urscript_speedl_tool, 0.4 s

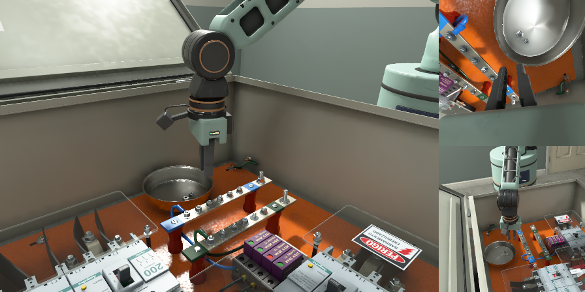R -19 286 524, 0 100 0, -34 0 94, 15. Camera 1005, 1 39 92, 100 -2 0

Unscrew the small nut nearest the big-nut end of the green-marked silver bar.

speedl(in_tool([-0.098, -0.127, -0.027, 0.00, 0.01, 1.11]), a=5)
rq_move(206)
